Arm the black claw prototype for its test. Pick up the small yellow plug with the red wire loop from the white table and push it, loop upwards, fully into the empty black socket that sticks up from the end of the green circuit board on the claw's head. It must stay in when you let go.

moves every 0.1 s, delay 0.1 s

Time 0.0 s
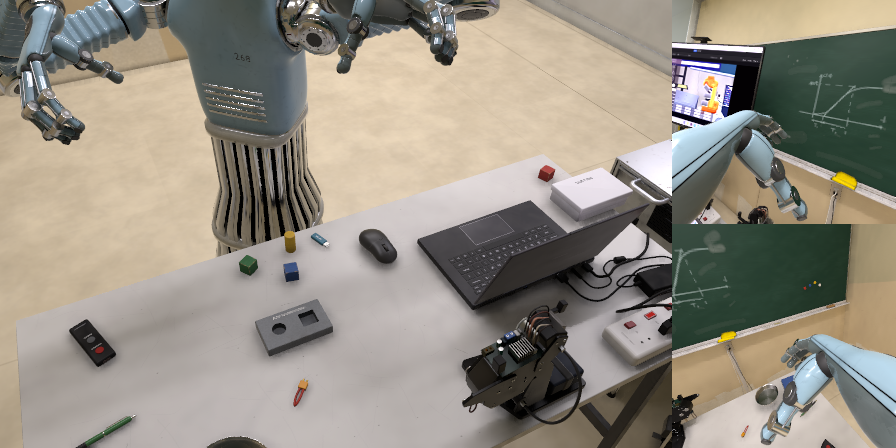C542 R415604435573568492483507402108t516523626i525655627m507655627r489656622l472656603e346626507 L521580423488554417412534535108t516477626i525345627m507345627r489344622l472344603e562586497

hold
Li499500500m500502500
Li497500500m499522502r500512503l500503502
Li494500500m498556491r499548501l502530515
Li493500500m500572471r500579477l507571508
Lm502558455r501573450l508586472
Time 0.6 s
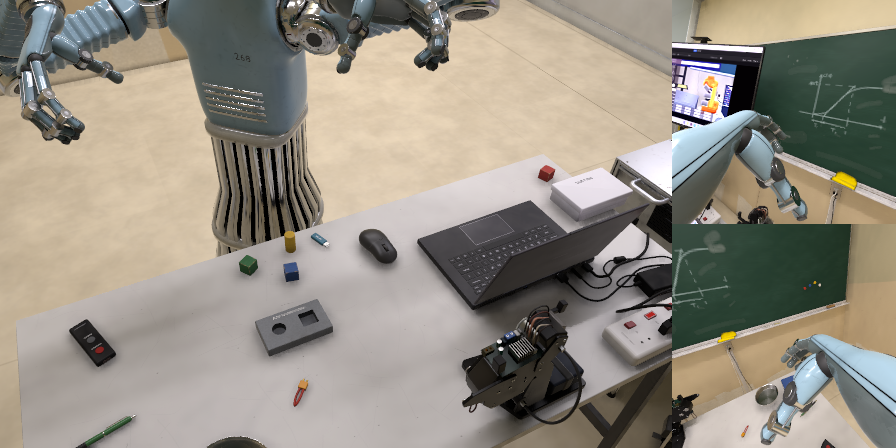C542 R415604435573568492483507402108t516523626i525655627m507655627r489656622l472656603e346626507 L521580423488554417412534535095t516477626i520345627m505388624r488379625l473364615e562586497

Li497500500r501540453l504557448
Lr501511478l502521459
Lt500500499m500502495r501501496l500502480
R500500500 Lt500501499r501501497l501501493
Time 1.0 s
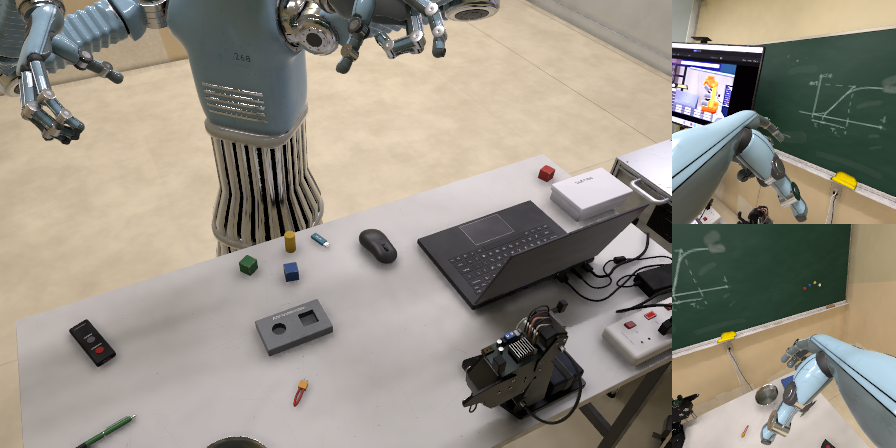C542 R415604435573568492483507402108t516523626i525655627m507655627r489656622l472656603e346626507 L521580423488554417412534535073t516477627i516345627m507431583r490436576l479439569e562586497

Lt500499500i500503500r501501495l501500495
L499509498502503500500t500493500i500512500
L498521494504507499500t500490500i500512500l501500499
L498532491506510499500t500490500i500512500
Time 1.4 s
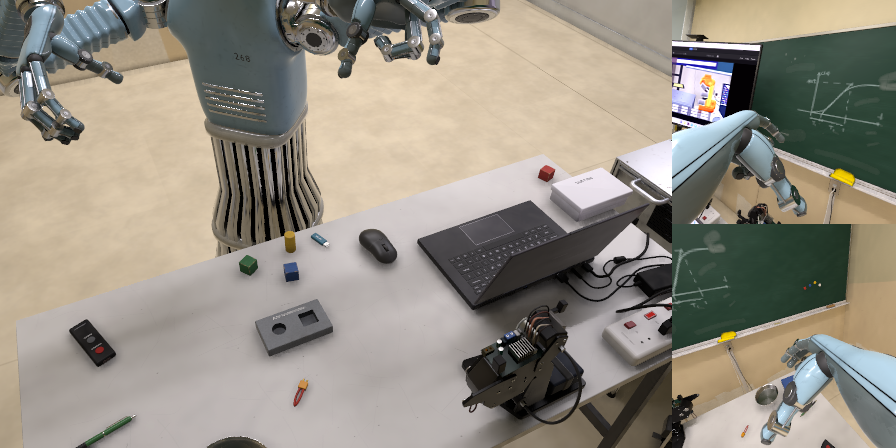C542 R414604435573568492483507402108t516523626i525655627m507655627r489656622l472656603e346626507 L521583422485556419414533538063t516471627i516353627m507431582r491437572l479439563e562587497

L498541489507513499500t500488500i500512500
L497545487508515499500t500491501i500512500
L497547486509516498500i500512500e513542516
L497548486509516498500i500512500
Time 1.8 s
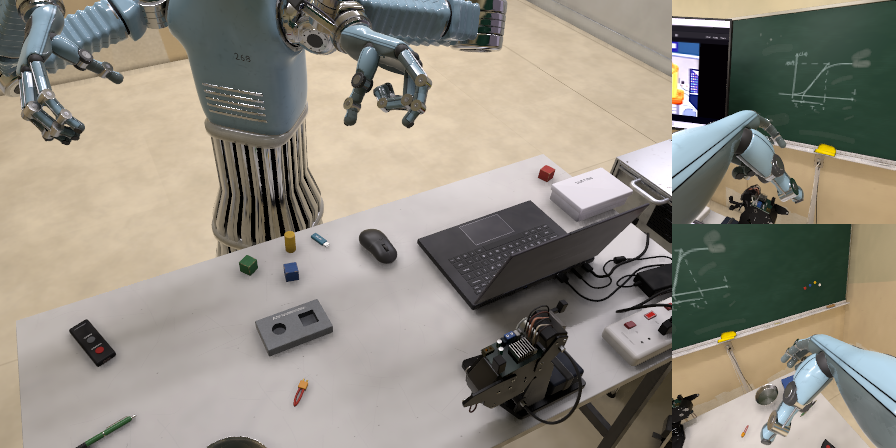C542 R415604435573568492483507402108t516523626i525655627m507655627r489656622l472656603e346626507 L519602417471566430424529558044t516460630i516368627m507431582r491437572l479439563e568603500

L496548486509516499500t500496498i500512500
L496548486509516499500t500494500i500512500
L496549486509516499500t500489500i500512500e505524519
L496549485509516499500t500488500i500505500e504515516
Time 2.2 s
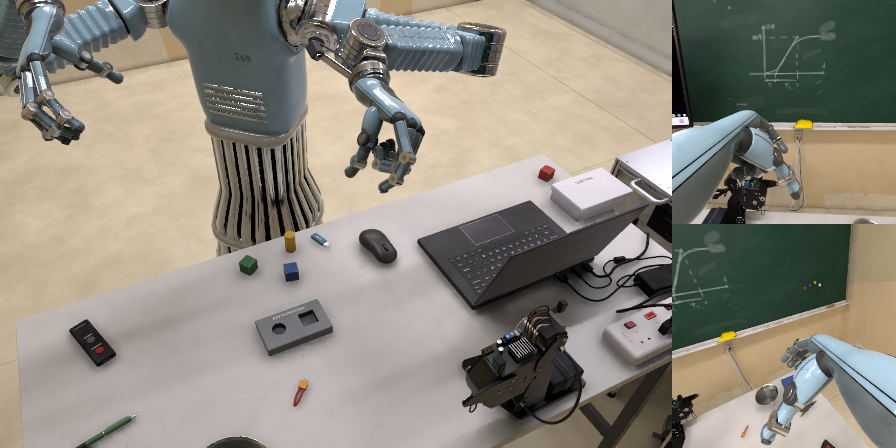C542 R415604434573568492483507402108t516523626i525655627m507655627r489656622l472656603e346626507 L516624411459575449442521578031t516454628i516384627m507431582r491437572l479439563e572618507

L496548485509516499500t500488499i500505500e502509510
L496549485509516499500t499488499i500503500e501504505
L496549485509515499500t499488499e500496498
L496548485509515498500t499498500e499487491
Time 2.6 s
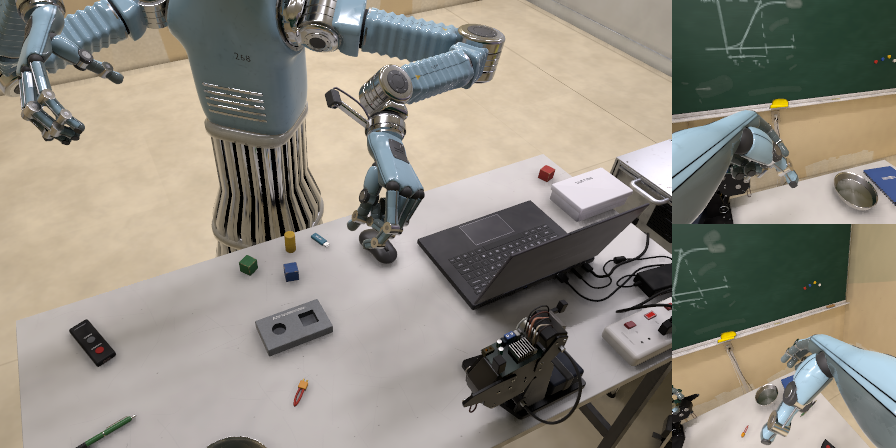C542 R415604434573568492483507402108t516523626i525655627m507655627r489656622l472656603e346626507 L514647405450582471463510592013t517440627i516390627m507430582r491437572l479439563e572622511

L495549485509516498500t499500500i500504500m500502497r500500498l501500498
L494549484509516499500t499496499i500501500m500501500r499500500l501500500
L496548484509515499500t499496499e490486470
Re500501500 L498546484508514498500t499496499r500500501e488503470
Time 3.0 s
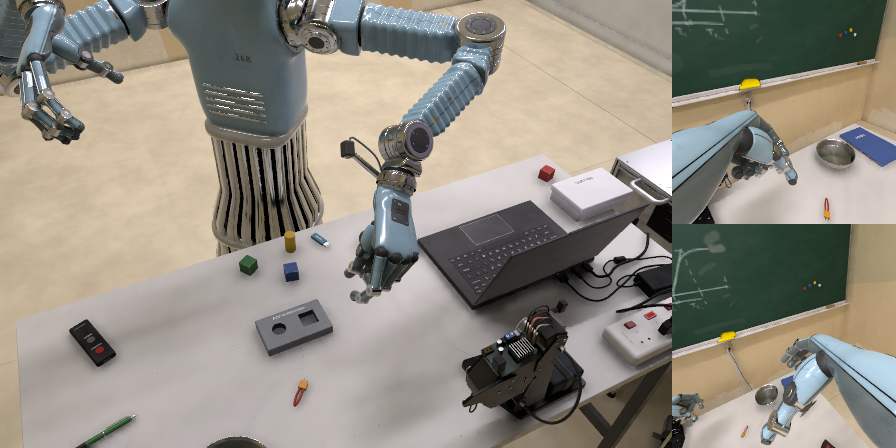C542 R415604435573568492483507402108t516523626i525655627m507655627r489656622l472656603e346626506 L511669400448585496487496599009t517437627i516391627m507431581r490437571l479439562e571615504

L498545484508514498500t499495501e488521473
L497545484508514498500t499498500i500503500m500501499r500500498l501500499
L495546484508514498500t499497500i500501500m500501500r500500499l501500500
L494542486507513498500t499498500
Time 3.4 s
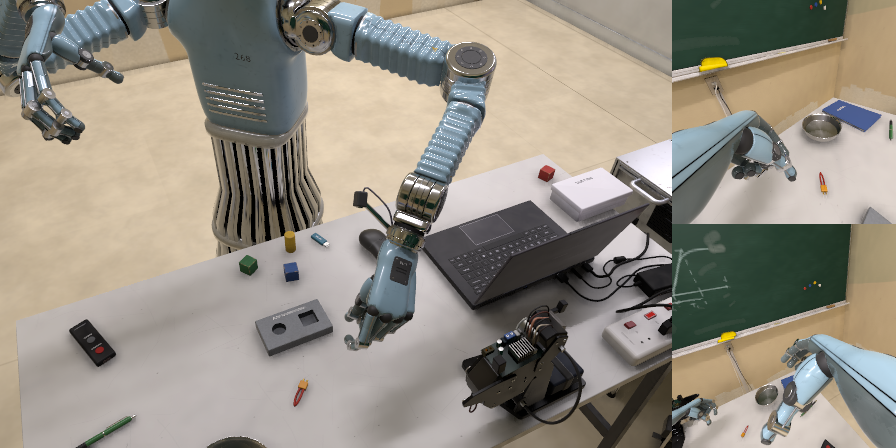C542 R415604435573568492483507402108t516523626i525655627m507655627r489656622l472656603e346626506 L510690394452586519509483598005t517433627i516392627m506431581r491437571l480439562e565624491

L494536489506512499500i500499500
L496530491505509499500
L496524492504507499500t499500500
L497515495502505499500
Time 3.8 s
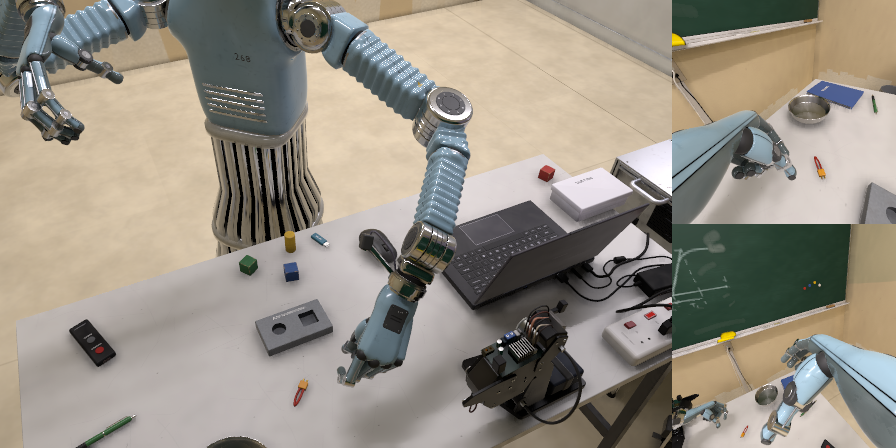C542 R415604434573568492483507402108t516523626i525655627m507655627r489656622l472656603e346626506 L508705390457583535525474593003t517430628i516391627m506431582r491437571l480440562e554641481

L499506499
Lm500499500
hold
hold
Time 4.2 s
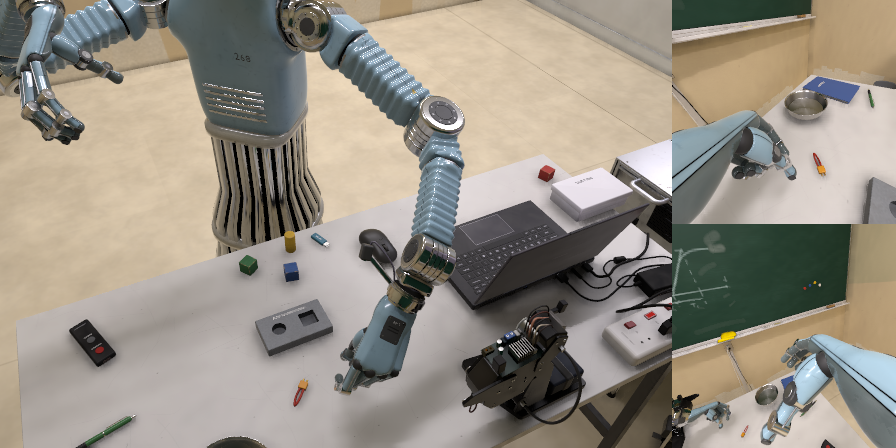C542 R415604435573568492483507402108t516523626i525655627m507655627r489656622l472656603e346626506 L507708389459583537528473592003t517431628i516391627m506431582r491437571l480440562e550644478

hold
L491505502
L480512503
L472517505
L469519506
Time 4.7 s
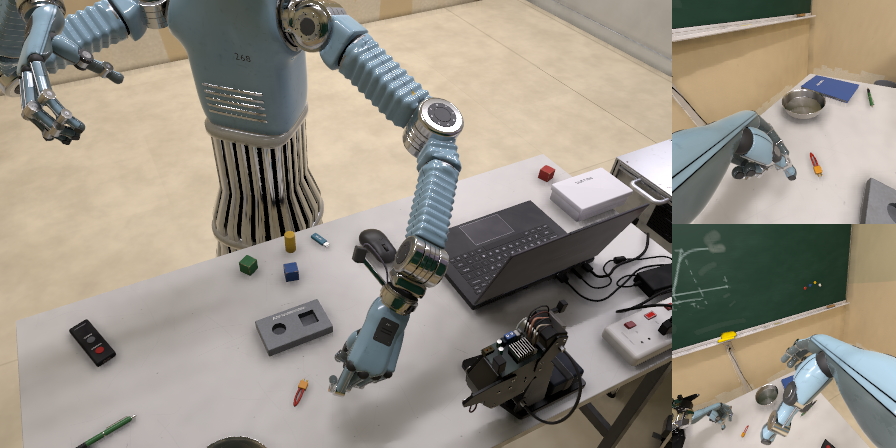C542 R415604435573568492483507402108t516523626i525655627m507655627r489656622l472656603e346626506 L503711390459583537528473592004t517431628i516391627m506431582r491437571l480440562e549646478

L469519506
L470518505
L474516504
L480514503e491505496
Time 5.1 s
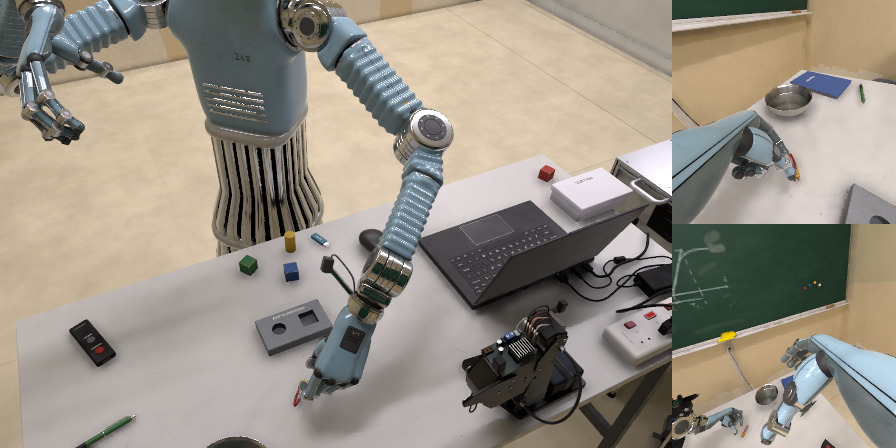C542 R415604435573568492483507402108t516523626i525655627m507655627r489656622l472656603e346626506 L490720392459583537528473592004t517431628i516391627m506431582r491437571l480440562e545651477

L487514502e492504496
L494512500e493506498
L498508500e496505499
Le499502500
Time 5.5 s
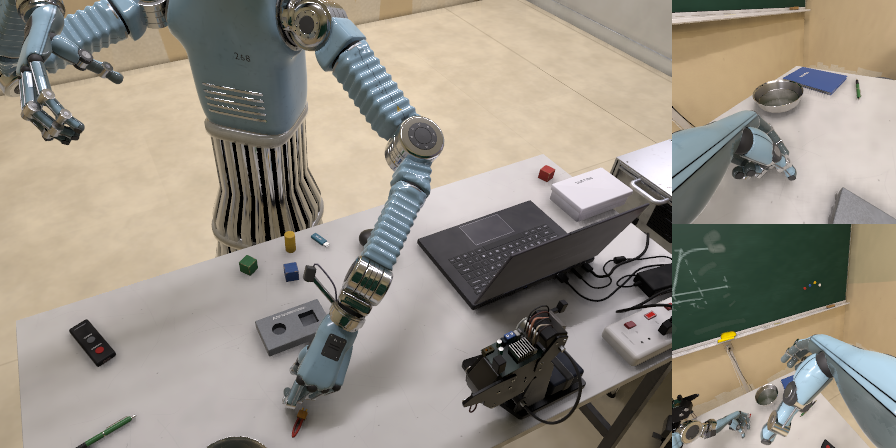C542 R415604435573568492483507402108t516523626i525655627m507655627r489656622l472656603e346626507 L483726393459583537528473592004t517431628i516391627m506431582r491437571l480440562e541654476

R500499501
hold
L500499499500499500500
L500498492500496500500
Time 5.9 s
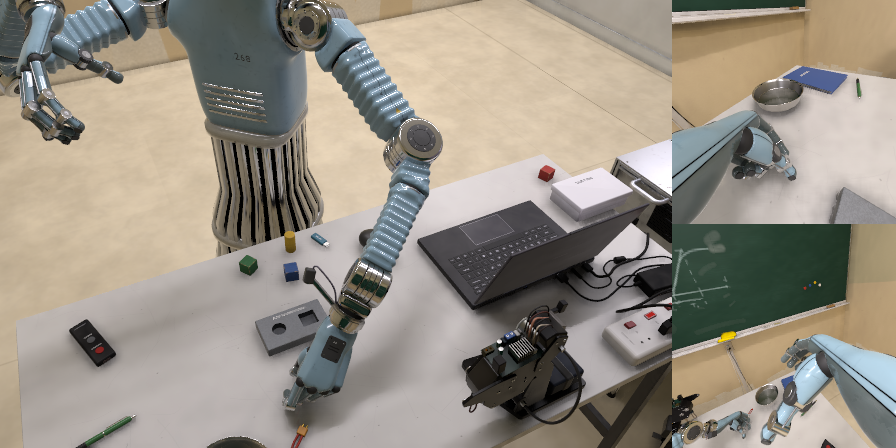C542 R415603435573568492483507402108t516523626i525655627m507655627r489656622l472656603e346626506 L483726393459583537528473592004t517431628i516391627m506431582r491437571l480440562e541654476

L500497485500493500500
L500496479500490500500
L500495475500487499500
L500495475500487499500
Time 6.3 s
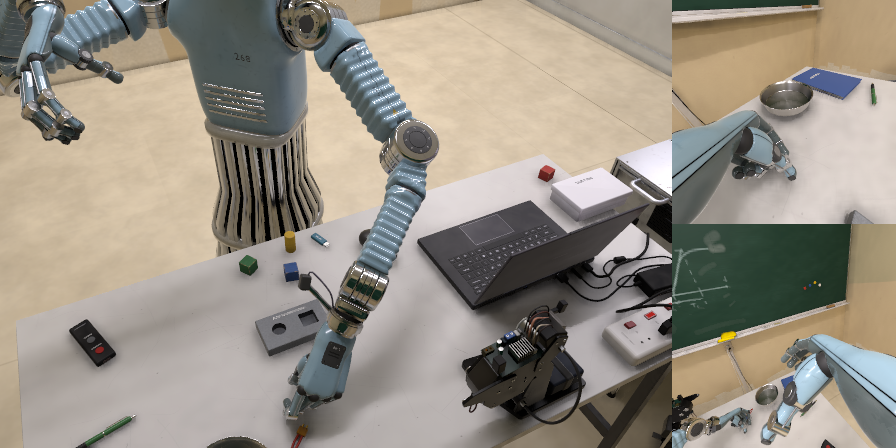C542 R415604435573568492483507402108t516523626i525655627m507655627r489656622l472656603e346626506 L483725385454583532516472595004t517431628i516391627m506431582r491437571l480440562e536653472

L500495477500488500500
L500496479499490500500t499500500
L500499483499492499500t499500500
L499505490500494499500t499500500
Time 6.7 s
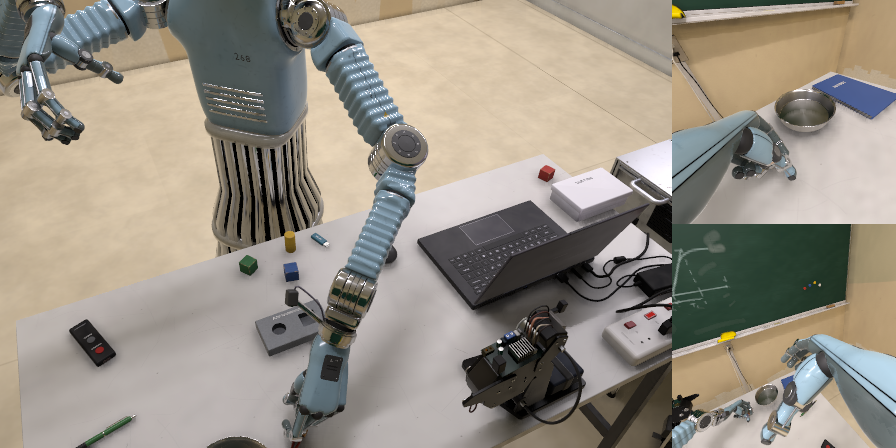C542 R415604435573568492483507402108t516523626i525655627m507655627r489656622l472656603e346626506 L483723376450583525502472596004t517431628i516391627m506431582r491437571l480440562e532653468

L498510495t500501500
L499508498t500501500
L499502500t499500500
hold
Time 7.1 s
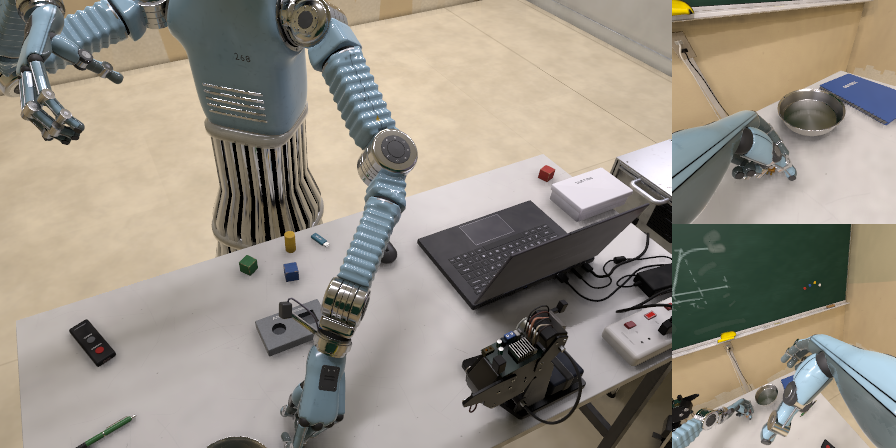C542 R415604435573568492483507402108t516523626i525655627m507655627r489656622l472656603e346626506 L482726373449583522496472596005t517432628i516391627m506431582r491437571l480440562e527654466

hold
hold
L500501500
L500502500
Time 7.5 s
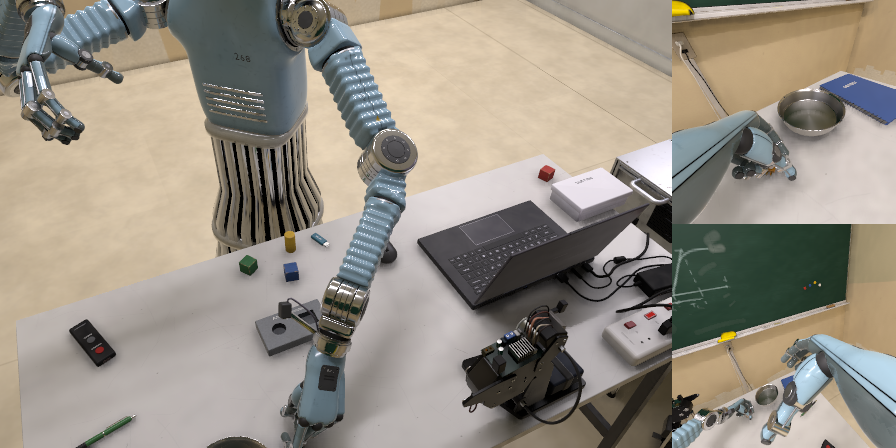C542 R415604435573568492483507402108t516523626i525655627m507655627r489656622l472656603e346626506 L482726373450583522496472596004t517431628i516391627m506431582r491437571l480440562e528654467

L499502499
L499502499
L499502500
L500503501
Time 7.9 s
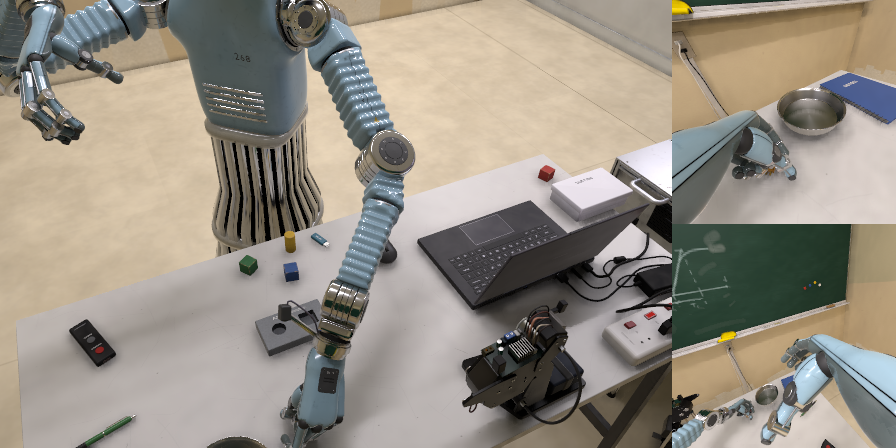C542 R415604435573568492483507402108t516523626i525655627m507655627r489656622l472656603e346626506 L482728372450583522496472596004t517431628i516391627m506431582r491437571l480440562e526655466

L500503500
L500503500
L499504501500500500500
L499505501
